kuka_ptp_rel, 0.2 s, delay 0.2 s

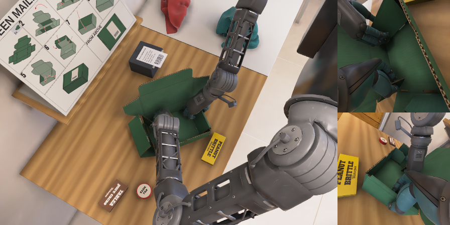R joints 56 23 -119 99 9 -45 68, 337 6 42, 1 -12 -99, 64 76 -9, 24, tips 15 27 124, 20 66 124, 4 67 124, -13 63 121. L joints 33 39 -81 90 27 -32 -43, 471 127 37, 60 22 -77, 10 93 35, 0, tips 15 -38 123, 24 -53 125, 6 -51 124, -10 -43 56. Torso joints 554. Base. Camera 161 483 1138, 23 -36 -91, -88 -47 -4

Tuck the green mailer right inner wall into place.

R: GRIP(9.2)
L: GRIP(0.2)
L: SET_index({index_x 0.5, index_y -1.7, index_z 1.3})
